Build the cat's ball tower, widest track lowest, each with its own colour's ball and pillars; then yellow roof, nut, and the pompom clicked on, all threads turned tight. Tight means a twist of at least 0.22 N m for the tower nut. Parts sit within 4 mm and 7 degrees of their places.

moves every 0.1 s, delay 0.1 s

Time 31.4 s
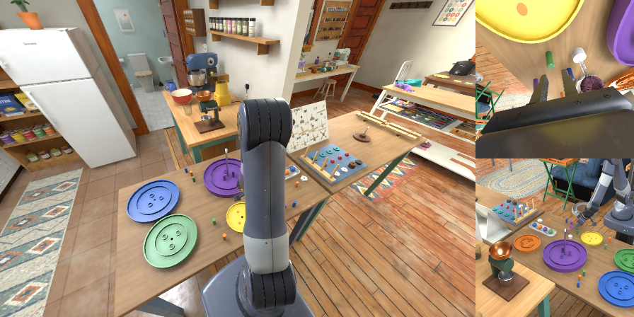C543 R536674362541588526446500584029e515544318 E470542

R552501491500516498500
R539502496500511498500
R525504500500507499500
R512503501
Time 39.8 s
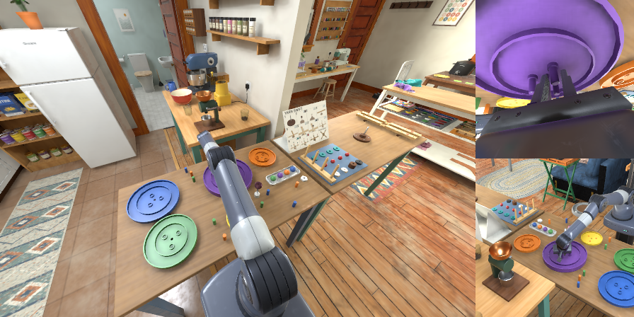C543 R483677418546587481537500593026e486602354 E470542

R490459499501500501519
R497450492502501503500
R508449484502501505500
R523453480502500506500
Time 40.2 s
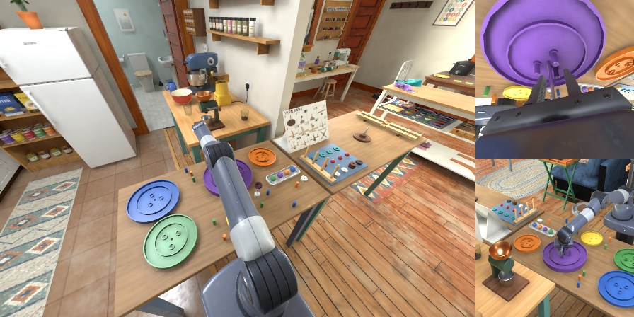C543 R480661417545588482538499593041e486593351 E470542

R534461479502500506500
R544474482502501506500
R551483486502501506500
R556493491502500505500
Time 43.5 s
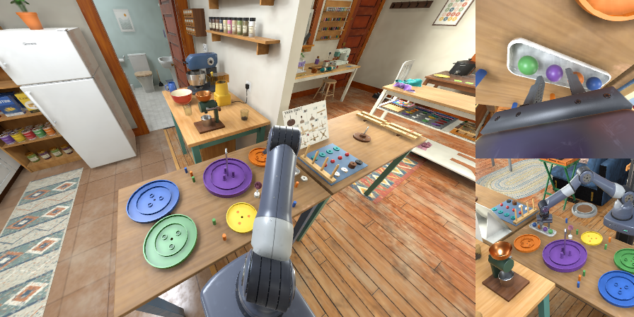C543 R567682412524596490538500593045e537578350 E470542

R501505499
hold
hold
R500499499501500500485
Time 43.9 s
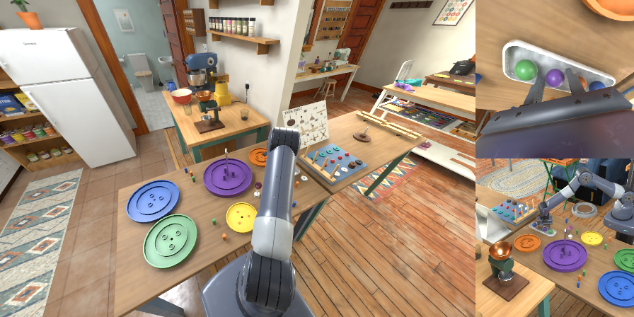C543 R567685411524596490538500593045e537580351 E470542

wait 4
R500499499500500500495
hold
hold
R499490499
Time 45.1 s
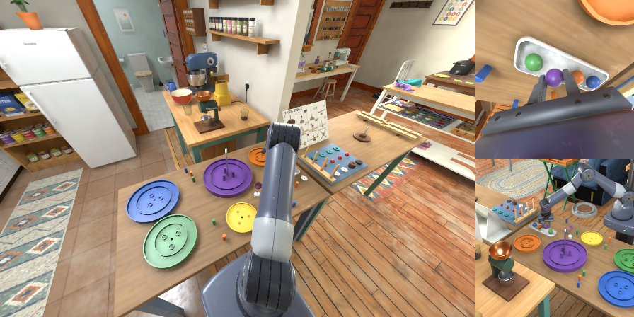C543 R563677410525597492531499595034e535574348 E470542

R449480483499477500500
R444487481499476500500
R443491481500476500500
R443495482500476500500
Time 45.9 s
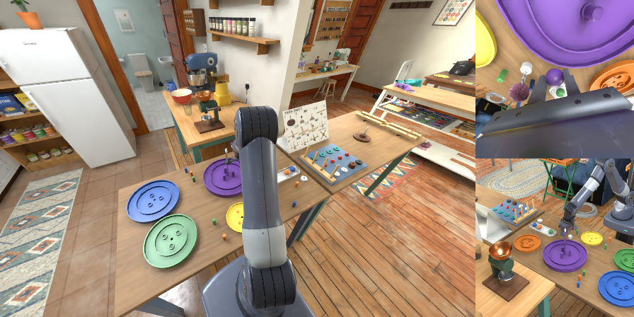C543 R516668396525596510462500592034e512553331 E470542

R442505484499477500500
R442507484500477500500
R443508485500478501500
R446509487500479501500
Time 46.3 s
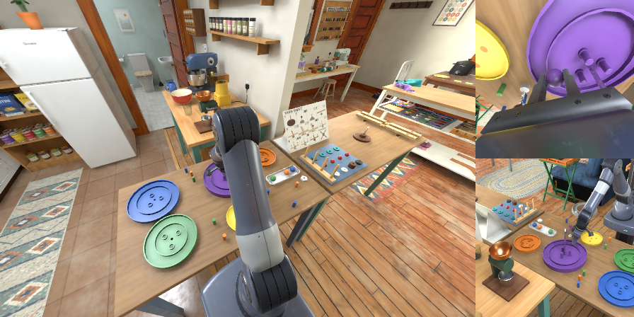C543 R490671389520596518433501574034e500552327 E470542

R452509489500481501500
R464508492500486501500
R478507495499491501500
R491504498
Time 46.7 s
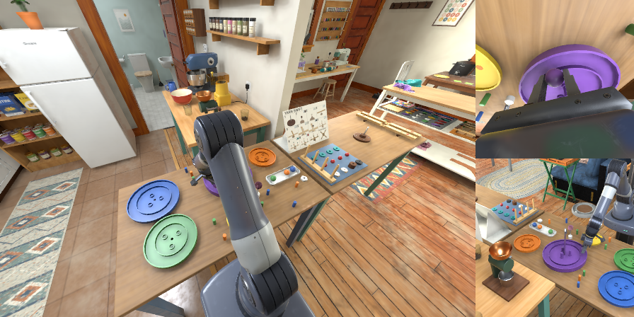C543 R472675385515596522417500555034e490554325 E470542

R498501500
hold
hold
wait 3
R502500500
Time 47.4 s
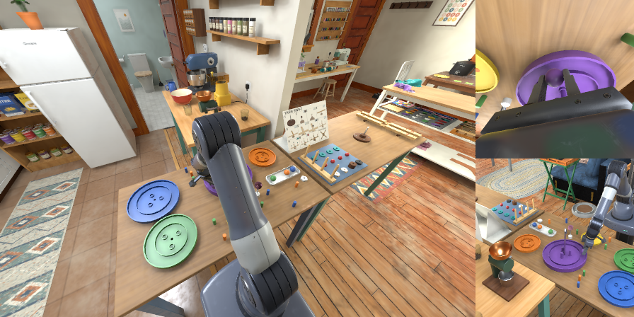C543 R470676385514597521416500554034e489555326 E470542

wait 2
R501499499
hold
R500502499
R500509500
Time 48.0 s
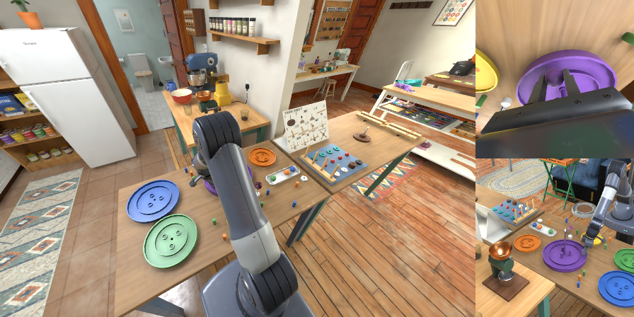C543 R470676385514597521416500554034e489555326 E470542

R500512500
R501511500
R501507500
R501504500
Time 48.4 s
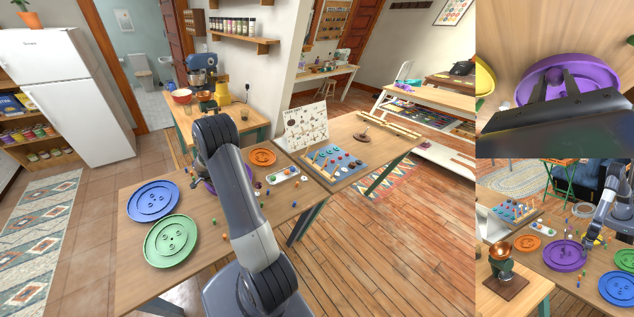C543 R470680385514597521416500554034e488557328 E470542

hold
hold
hold
R500499499501500500510
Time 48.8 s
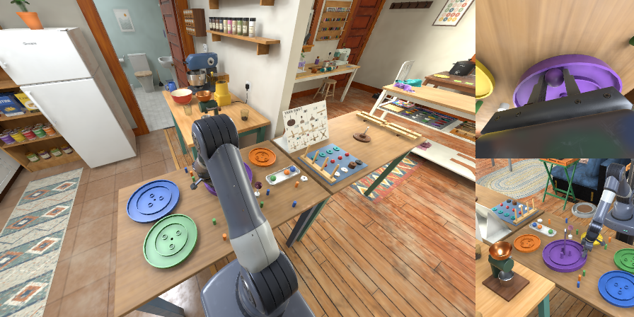C543 R470682386514597521416500554034e488558328 E470542

hold
hold
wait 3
R500491498
R498484496500499500500
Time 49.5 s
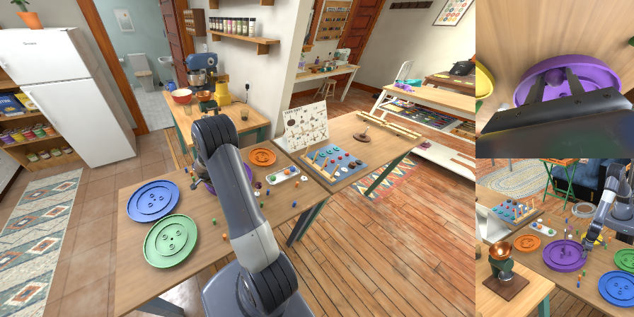C543 R470681385514597522416500554044e487558328 E470542

R493483495499497501500
R486486496498495501500
R472491495496488502500
R457496493495482503513
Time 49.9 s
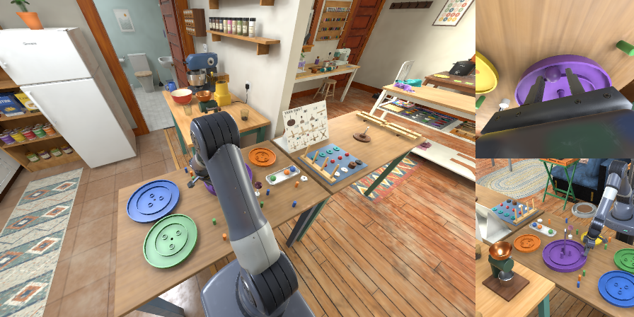C543 R467675384512597521413500550044e488555325 E470542

R447499492493478503500
R442500492492475502500
R440501491492473502500
R442502491492474502500
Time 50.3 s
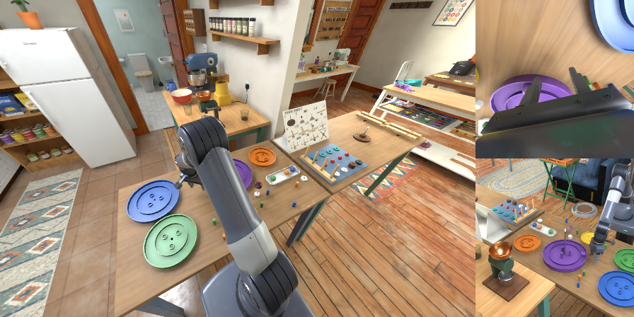C543 R445674381504599514402501520057e480559324 E470542

R446502492492476501500
R454503493493479500500
R467505494495484500500
R481506496497490500500
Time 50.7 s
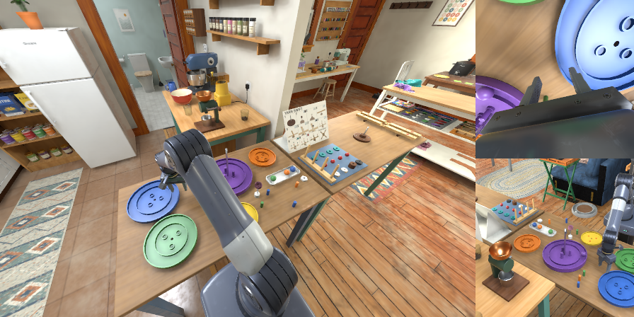C543 R422675377500600503401500484057e469569326 E470542

R492503498
hold
R501499500
hold
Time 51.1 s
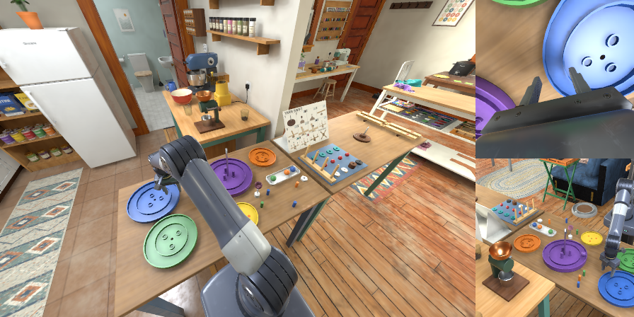C543 R416677376500600500403500475057e466573326 E470542

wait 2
R500509501
R499518503
R500521502
R501516501
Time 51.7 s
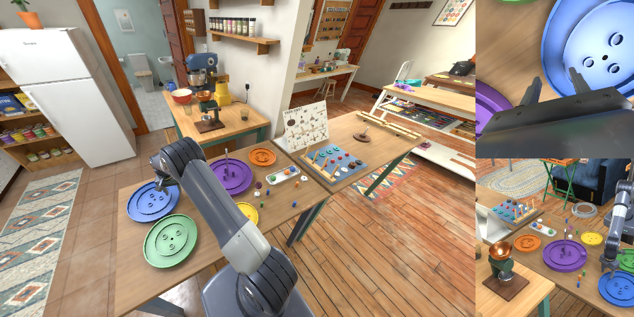C543 R416681377500600500403500476057e465575328 E470542

R502508500
R501502500
R501499499
R501499499500500500460
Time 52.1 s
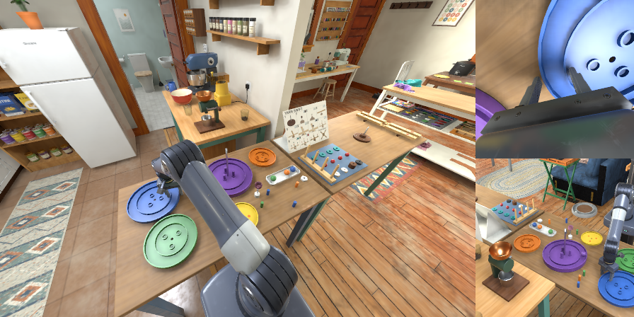C543 R416686377500600500403500476057e464578329 E470542

R501499499500500500460
R501499500500500500460
R501499500500500500460
R501499500500500500490
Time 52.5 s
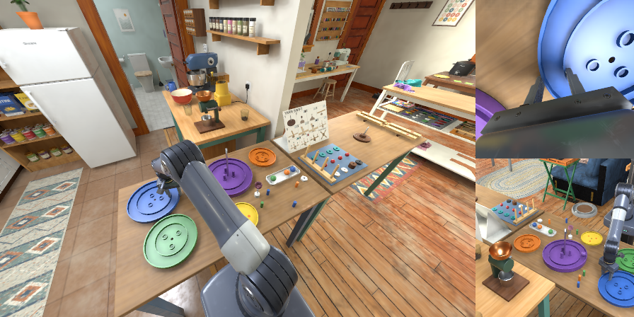C543 R416686377500600500403500476045e464578329 E470542

R501499499500500500490
R501499499500500500490
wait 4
R501490500
R502478500
R507464502
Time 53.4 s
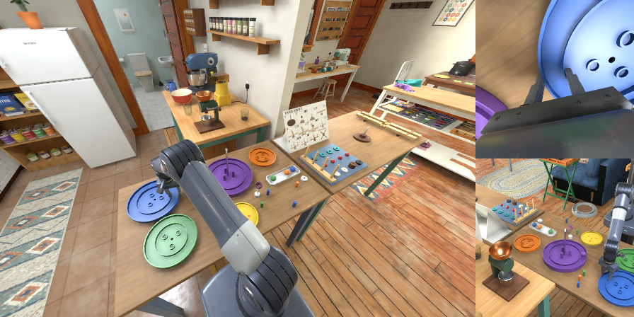C543 R416684377501600500403501476045e464578328 E470542

R515456505500501501500
R524453508500503502500
R531455510499503501500
R536458511499503501500
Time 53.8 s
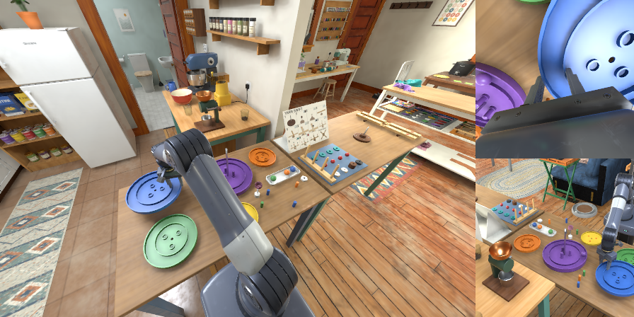C543 R423666380500600500402500478045e471567325 E470542

R538460513500503501500
R540462513500504501500
R541464513499504500500
R542466514500503501500
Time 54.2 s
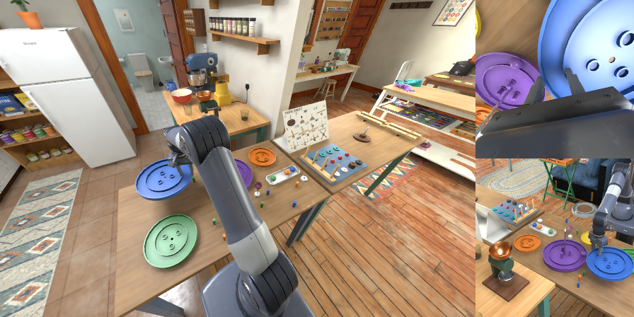C543 R440649385500600500402500483045e483557323 E470542

R544467514500504501500
R545469514500504501500
R546471515500504500500
R547473515500504500500
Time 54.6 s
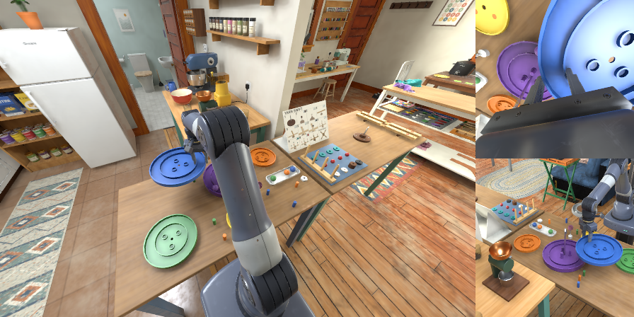C543 R459636392500600500401500488045e494550321 E470542

R548474515500504501500
R548477516500504501500
R549479516500505501500
R550482516500505501500
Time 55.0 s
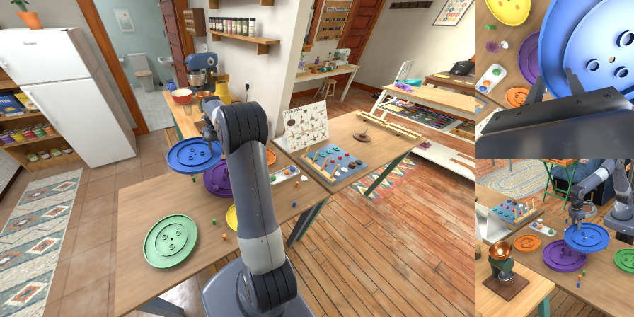C543 R480626399501600499400501494045e503547321 E470542

R550485517501505501500
R552490517501505500500
R550496516500504500500
R543504514500504501500
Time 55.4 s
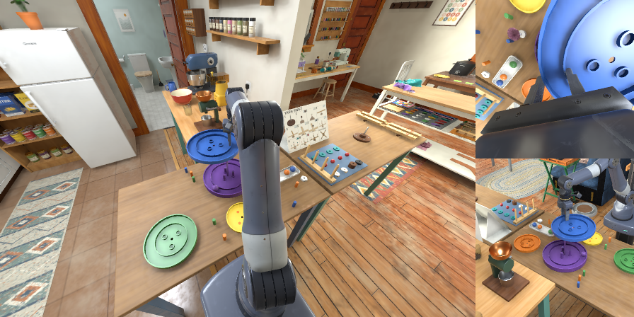C543 R502621406501600500400501501045e512547323 E470542

R533510511
R519512505501502500500
R506511501
R500506499500500501500
